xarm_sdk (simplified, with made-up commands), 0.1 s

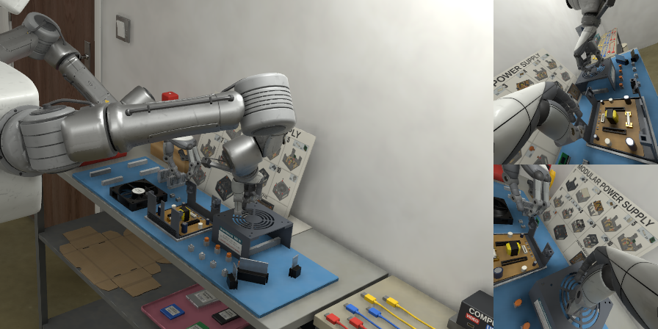R 644 -172 111, 0 0 -100, 87 49 0, 9, tips 17 33 123, 18 69 123, 7 47 80, -11 43 71. L 630 61 122, 6 -18 -98, -58 79 -18, 14, tips 16 -36 133, 25 -67 135, 7 -66 134, -11 -43 71. Base. Camera -435 -1270 922, 64 65 -41, 74 -67 9
right.set_servo_cartesian([643.5, -172.5, 111.1, 179.8, 0.0, 119.3])
right.set_gripper_position(72)
right.move_thumb(16.7, 32.7, 122.6)
right.move_index(18.0, 68.7, 123.5)
right.move_middle(6.7, 46.5, 80.4)
right.move_ring(-11.0, 43.2, 71.0)
left.set_servo_cartesian([629.9, 60.9, 122.1, -169.4, -3.2, -144.5])
left.set_gripper_position(118)
left.move_thumb(16.2, -35.9, 133.3)
left.move_index(25.4, -67.1, 134.7)
left.move_middle(6.5, -65.9, 134.2)
left.move_ring(-10.8, -43.5, 70.5)
base.move(0.0, 0.0, 0.0)

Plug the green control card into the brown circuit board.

right.set_servo_cartesian([643.5, -172.7, 111.0, 179.8, 0.0, 119.3])
right.set_gripper_position(71)
right.move_thumb(16.7, 33.1, 122.5)
right.move_index(18.3, 67.9, 124.0)
right.move_middle(6.6, 46.6, 80.6)
right.move_ring(-11.1, 43.2, 71.1)
left.set_servo_cartesian([640.7, 69.0, 121.2, -170.0, -2.8, -136.4])
left.set_gripper_position(66)
left.move_thumb(16.2, -42.9, 131.2)
left.move_index(24.4, -63.1, 133.7)
left.move_middle(6.5, -62.9, 133.2)
left.move_ring(-10.8, -43.5, 68.5)
